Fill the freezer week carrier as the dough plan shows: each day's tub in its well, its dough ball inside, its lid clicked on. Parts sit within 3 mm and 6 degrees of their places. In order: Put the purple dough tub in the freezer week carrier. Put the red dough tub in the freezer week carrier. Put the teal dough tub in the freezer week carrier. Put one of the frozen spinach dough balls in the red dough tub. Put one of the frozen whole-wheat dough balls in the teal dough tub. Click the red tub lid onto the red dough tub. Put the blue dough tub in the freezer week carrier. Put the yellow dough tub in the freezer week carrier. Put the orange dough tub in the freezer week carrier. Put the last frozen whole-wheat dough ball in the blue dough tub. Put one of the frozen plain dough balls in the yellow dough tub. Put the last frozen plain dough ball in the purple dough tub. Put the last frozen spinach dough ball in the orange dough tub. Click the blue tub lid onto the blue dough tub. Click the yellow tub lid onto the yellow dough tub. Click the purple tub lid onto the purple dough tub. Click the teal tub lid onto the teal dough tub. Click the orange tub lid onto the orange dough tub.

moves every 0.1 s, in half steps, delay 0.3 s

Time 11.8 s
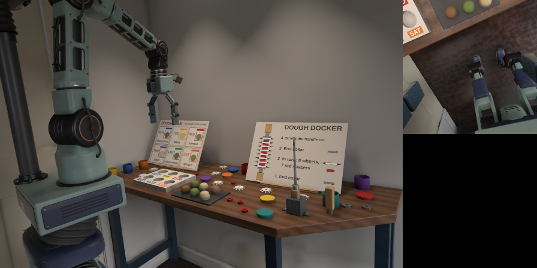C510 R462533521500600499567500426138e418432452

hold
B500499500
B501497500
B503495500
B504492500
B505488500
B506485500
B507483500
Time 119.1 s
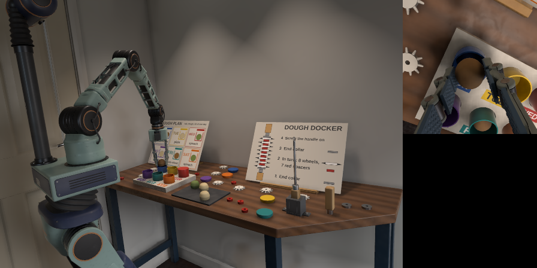C510 R438597621500600500600500503041e423466559

hold
hold
hold
hold
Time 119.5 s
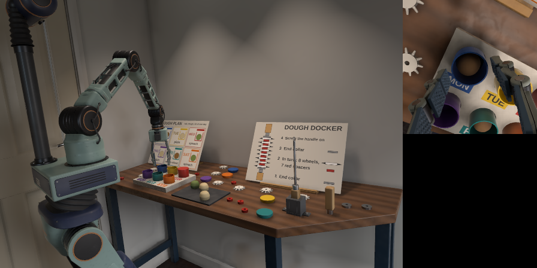C510 R438598621500600500600500503066e423467559

hold
R498500500500500500460
R496500501500500500460
R496500501500500500460
R498502500500500500460
R500510500500500500466
R500520500
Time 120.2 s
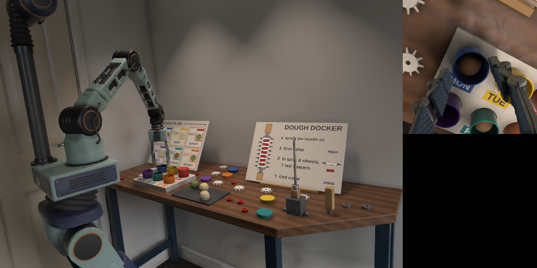C510 R437598621500600500600500503053e423467559

R500524500
R506530499
R514528501
R516528500
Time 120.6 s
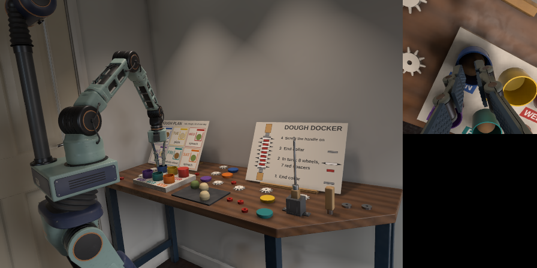C510 R436599621499600500600501503014e423467560

R518528500
R518526500
R516518500
R516506500
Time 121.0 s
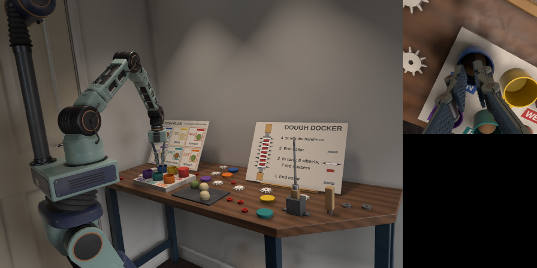C510 R436599621498600500600502504014e424468560

R515496499
R506486499501500496540
R500482500501500496540
R500492500500500498540
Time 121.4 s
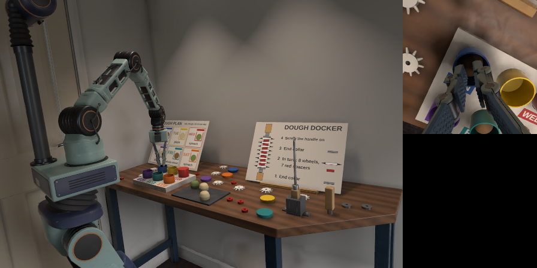C510 R438599621499600500600501503013e424468560

R502500500500500500540
R502500500500500500534
hold
hold
